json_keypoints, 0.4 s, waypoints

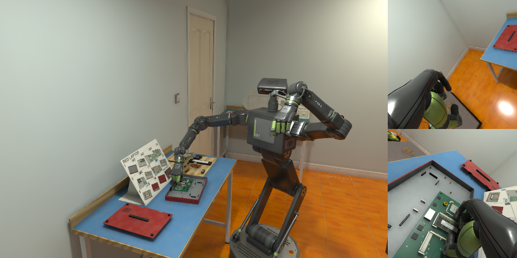R 546 -306 17, -3 10 -99, 79 61 4, 18, tips 16 24 106, 17 70 108, 7 44 66, -10 41 59, -22 41 53. L 482 357 504, -1 1 -100, -100 -9 1, 18, tips 17 -23 106, 17 -70 108, 6 -43 74, -10 -40 66, -22 -39 60. Base. Camera 1489 997 877, -60 -74 -29, -78 63 0
{"right": {"points": [549.7, -317.7, 136.0, 531.3, -317.2, 15.9, 561.5, -294.1, 17.4], "thumb": [16.1, 23.7, 106.4], "index": [16.8, 70.0, 108.3], "middle": [6.6, 43.6, 65.9], "ring": [-9.6, 41.0, 58.9], "little": [-21.9, 40.8, 52.8]}, "left": {"points": [482.9, 355.8, 624.2, 462.7, 355.1, 504.3, 501.0, 358.4, 504.0], "thumb": [16.6, -23.3, 106.5], "index": [16.8, -70.2, 107.6], "middle": [6.5, -43.1, 74.0], "ring": [-9.9, -39.8, 65.8], "little": [-21.5, -38.6, 59.7]}, "base": [0.0, 0.0, 0.000]}

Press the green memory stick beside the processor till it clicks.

{"right": {"points": [550.1, -317.8, 148.2, 531.4, -317.6, 28.1, 562.3, -294.1, 29.6], "thumb": [15.7, 23.4, 106.6], "index": [16.3, 70.0, 108.1], "middle": [6.6, 43.5, 71.6], "ring": [-9.6, 40.9, 61.7], "little": [-20.9, 38.5, 56.9]}, "left": {"points": [482.8, 355.6, 624.2, 462.5, 354.9, 504.3, 501.2, 358.2, 504.1], "thumb": [16.5, -23.1, 107.0], "index": [16.6, -70.2, 107.6], "middle": [6.5, -43.2, 74.1], "ring": [-10.0, -40.0, 65.7], "little": [-21.3, -38.6, 59.8]}}
